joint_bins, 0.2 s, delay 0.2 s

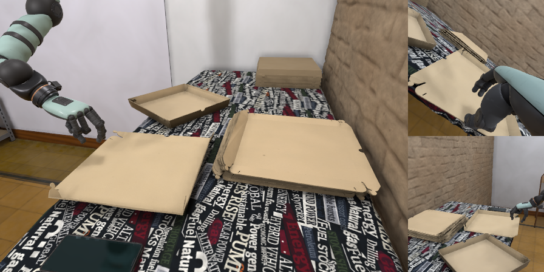R joints 89 -1 68 -73 -37 -28, 237 -243 64, 23 1 -97, 97 4 23, 46, tips 15 16 124, 23 78 125, 5 77 125, -11 40 66, -27 38 59. Torso joints 428. Base. Camera 707 -755 392, -24 85 -48, 97 25 -3

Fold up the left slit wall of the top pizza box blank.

130 141 100 133 134 111 124 128 128 128 128 128 128 128 128 128 128 128 128 128 128 128 128 128 128 128
